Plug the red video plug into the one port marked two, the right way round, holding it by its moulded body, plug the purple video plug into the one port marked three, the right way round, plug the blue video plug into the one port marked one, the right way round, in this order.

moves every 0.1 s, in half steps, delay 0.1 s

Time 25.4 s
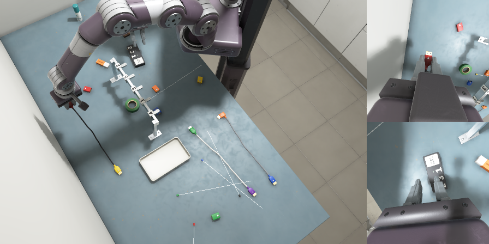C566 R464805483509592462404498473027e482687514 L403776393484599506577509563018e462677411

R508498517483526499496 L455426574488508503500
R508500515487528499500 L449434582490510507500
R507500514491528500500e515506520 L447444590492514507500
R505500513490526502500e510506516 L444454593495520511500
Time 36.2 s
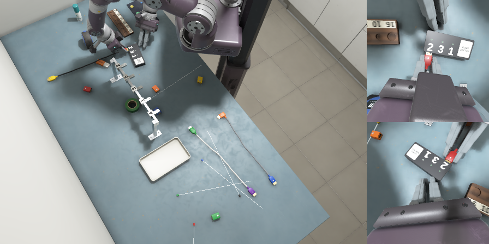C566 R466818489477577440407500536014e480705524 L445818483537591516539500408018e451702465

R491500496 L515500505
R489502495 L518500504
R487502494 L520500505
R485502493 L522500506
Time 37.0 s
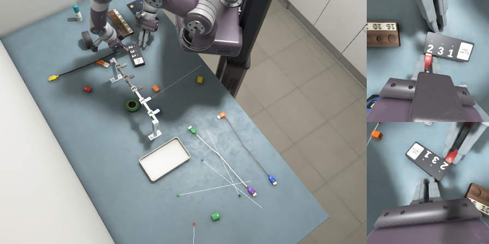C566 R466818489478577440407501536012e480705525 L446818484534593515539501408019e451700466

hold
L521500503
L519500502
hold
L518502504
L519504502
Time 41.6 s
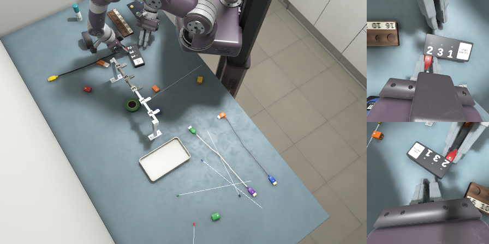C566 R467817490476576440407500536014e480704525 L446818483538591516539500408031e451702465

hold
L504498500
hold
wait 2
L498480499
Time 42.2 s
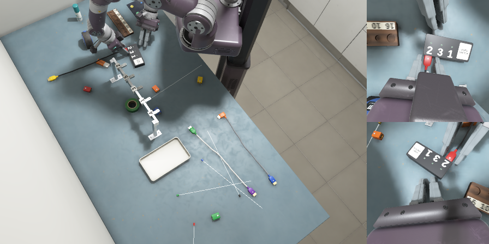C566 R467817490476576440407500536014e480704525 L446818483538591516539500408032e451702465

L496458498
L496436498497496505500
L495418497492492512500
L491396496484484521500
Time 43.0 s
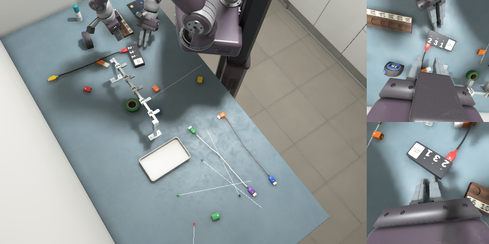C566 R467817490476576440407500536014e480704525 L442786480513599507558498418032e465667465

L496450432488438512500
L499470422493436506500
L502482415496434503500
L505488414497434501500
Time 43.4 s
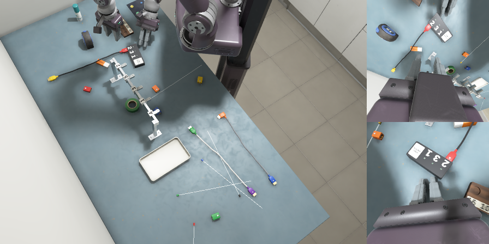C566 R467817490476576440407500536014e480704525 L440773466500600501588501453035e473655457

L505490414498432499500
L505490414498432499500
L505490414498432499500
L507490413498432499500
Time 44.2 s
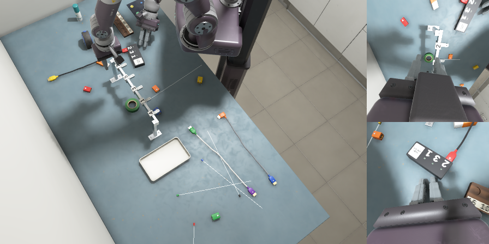C566 R467817490476576440407500536014e480704525 L442769428499600501586500551035e477651434

L537498425498434499503
L547500427498432499500
L553500428499432497500
L561502431499434497500
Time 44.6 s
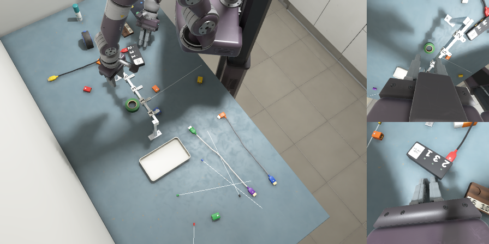C566 R467817490476576440407500536014e480704525 L450769411499600501550500586038e482651424

L565504431498434499500
L564504433498434499500
L564504433499434497500
L566504434499432497500
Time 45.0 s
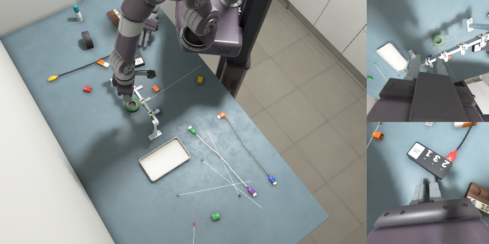C566 R467817489476576440407500536014e480704525 L463770395499600501502499600038e488650415

L567504432499432497500
L567504432498432499500
L569506433498434499500
L578508433499434497500
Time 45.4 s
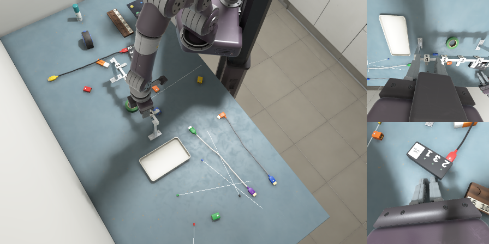C566 R467817489476576440407500536014e480704525 L477771380499600501452498588038e497652405

L587510432499434497503
L599516434499438497500
L611520437499442497500
L619522443499446497500
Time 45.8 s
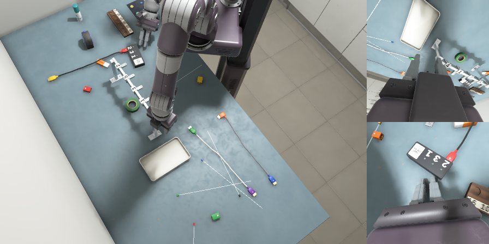C566 R467817489476576440407500536014e480704525 L495774365499600501416498555041e507655395

L622524446497450496500
L621526448497452496500
L621526448499454497500
L621526448499454497500
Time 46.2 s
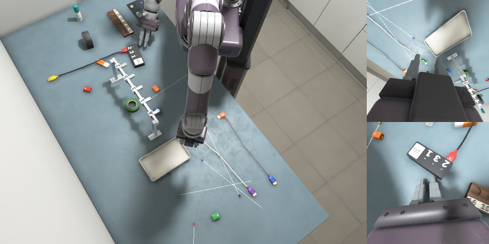C566 R467817489476576440407500536014e480704525 L521779352499600501402499519041e523661386

L620526450499454497500
L620524450499454497500
L620526450499454497503
L618532449499454497500
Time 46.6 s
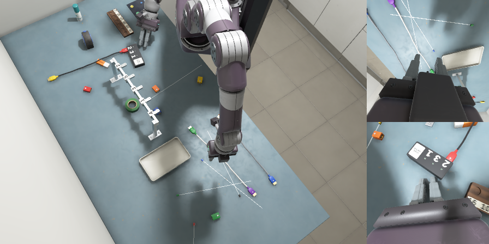C566 R467817489476576440407500536014e480704525 L547785340499600501401499484041e540671380

L611540450498452499500
L591554456498454499500
L567564465497460496500
L542566476497468496500
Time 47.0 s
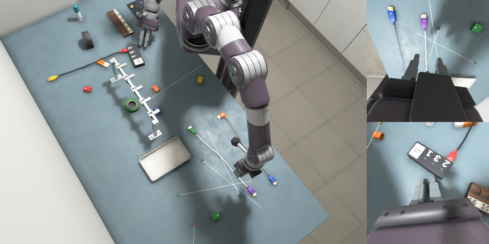C566 R467817489476576440407500536014e480704525 L571794329498600501413499451044e553688375

L521562483499476497500
L511550490499480497500
L507534494496486498500
L503518499498494499500
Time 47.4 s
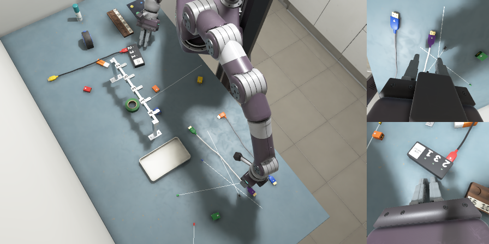C566 R467817489476576440407500536014e480704525 L577807325499600501425500434044e557704372

hold
hold
L499498502
hold
hold
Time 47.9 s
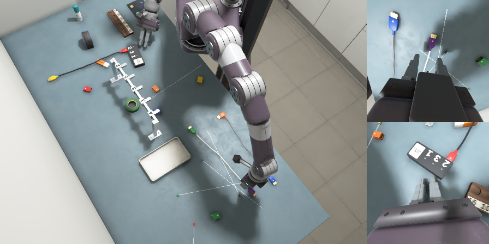C566 R467817489476576440407500536014e480704525 L578810324500600501426500432044e557706372

hold
hold
hold
L498496504
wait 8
R498500504 L495498502
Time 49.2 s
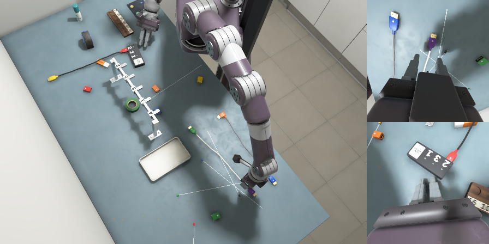C566 R467817489476576440407500536014e480704525 L578810325500600500426500432044e557706372

R494500508500502500500 L485498504 B497501503
R488500512 L473498505500502500500 B494502506
R484498515500504500500 L465498504500504500500 B492502508
R482498520 L457498502500504500500 B490503511
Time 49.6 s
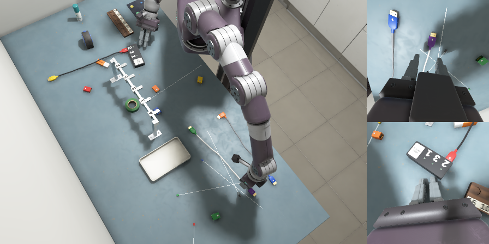C566 R467817490476576440407500536014e481704525 L577810325500600500426500432044e558705371

R477498525500504500500 L449498505500504500500 B488503513
R476500524500506500500 L446498506499506502500 B487503513
R475500526500506500500 L446498508499506502500 B487504513
R477500525500506500500 L446496506500504500500 B487504513
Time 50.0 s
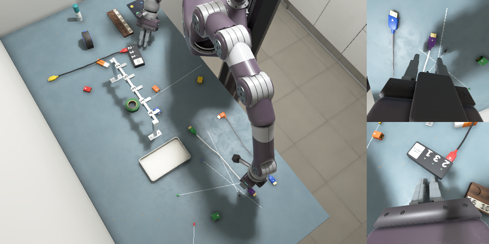C566 R467817490476576440407500536014e482704526 L577810325500600500426500432044e561701369

R479500521500506500500 L452498504500504500500 B488503512
R481498518 L463498505500504500500 B491503510
R487498514500502500500 L473496505 B494502507
R492500507 L483498503 B496501503
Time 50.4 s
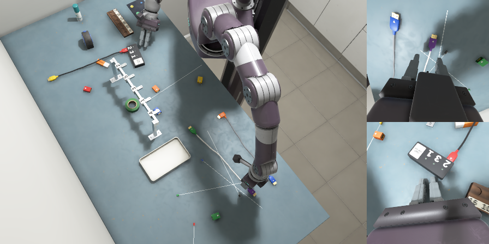C566 R467817489476576440407500536014e484704525 L578810325500600500427500432044e564698366

hold
hold
R499500502
hold
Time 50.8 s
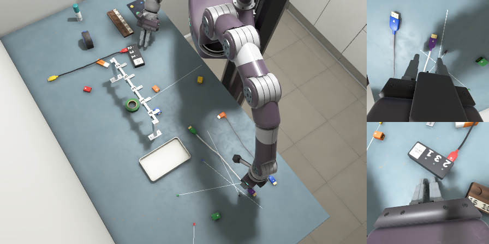C566 R467817489477576440407500536014e485704525 L578810325500600500427500432044e565697366

hold
L500504500503502504500
L501512498506502505495
L501520494507504508500
L502526492509504509500
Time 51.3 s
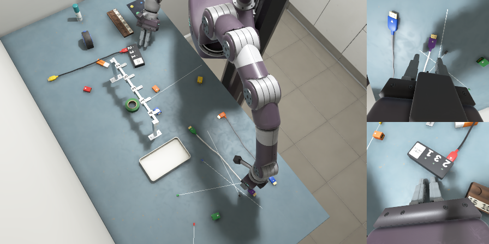C566 R467817489477576440407500536014e485704525 L578811324498600503426500432039e566700365

L502526496506504507500
L501522498503502504500
L500514500
L499508502
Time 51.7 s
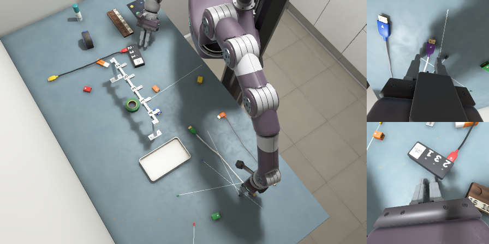C566 R467817489477576440407500536014e485704526 L578817323493599508425500434039e567710364

L499506502
hold
hold
hold
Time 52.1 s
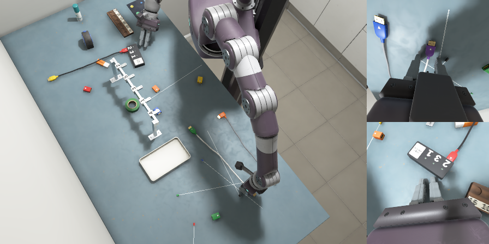C566 R467817489477576440407500536014e485704526 L578819323493599508425500434039e567712364

hold
hold
hold
L499498502500500500478
L499500502
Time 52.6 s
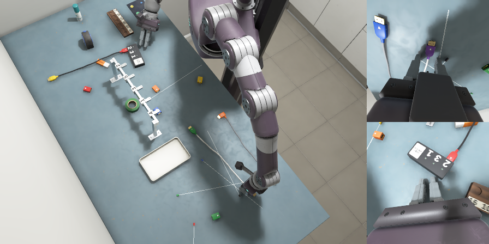C566 R467817489477576440407500536014e485704525 L578819323493599508425500434039e567712364

L499502502498498499500
L501504503
L501504503
L499502502
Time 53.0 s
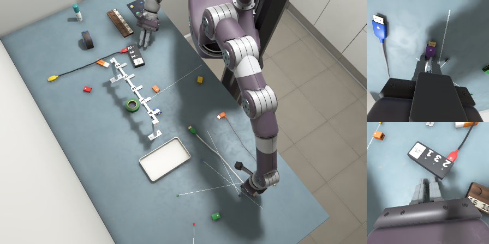C566 R467817489477576440407500536014e485704525 L578820323493599507425500434017e567712364

L499502502
L499498502
hold
hold
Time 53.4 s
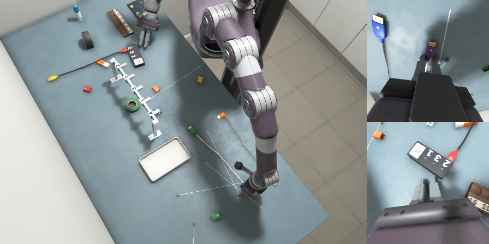C566 R467817489477576440407500536014e485704525 L578820323493600507425500434017e567713364

hold
hold
hold
hold
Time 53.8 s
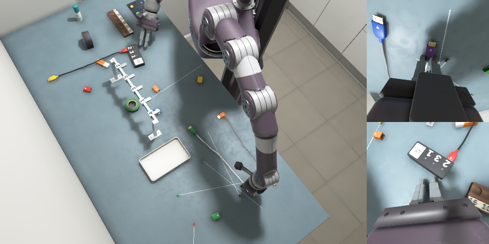C566 R467817489477576440407500536014e485704525 L578820323493600507425500434017e567713364

hold
L501496503501500503483
hold
L499498502
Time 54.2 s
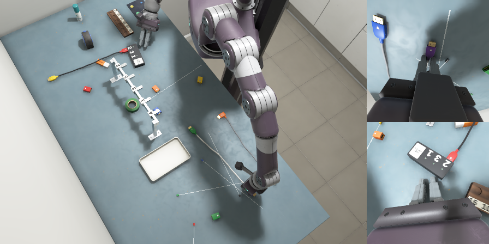C566 R467817489477576440407500536014e485704525 L578820323492599508425499434006e567713364

hold
hold
hold
hold
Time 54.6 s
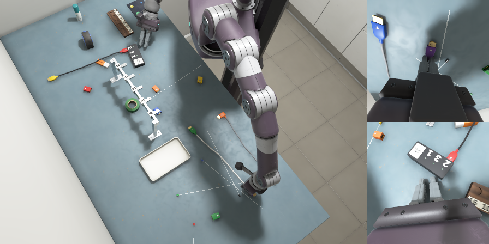C566 R467817489477576440407500536014e485704525 L578820323492599508425499434006e567713364

hold
hold
hold
L498482504
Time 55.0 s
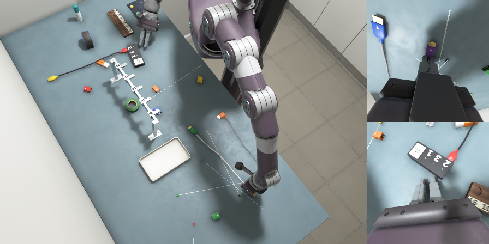C566 R467817489477576440407500536014e485704525 L578820323492599508425499434006e567713364

L497466507
L494446508
L490432511
L482416520501500498500
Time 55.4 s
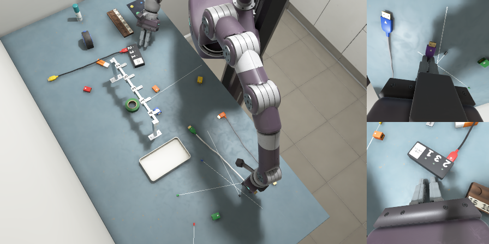C566 R467817489477576440407500536014e485704526 L577811324492599507425499434006e567705365

L472406531499500497500
L463408542499500497500
L458412547499500497500
L455414550497500496500
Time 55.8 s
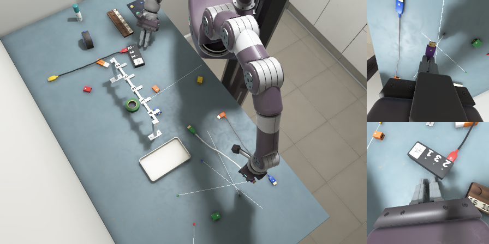C566 R467817489477576440407500536014e485704525 L571792331495600505425500433006e562683369

L452416551497500496500
L452416551497502496500
L454418551499502497500
L459428545499500497500
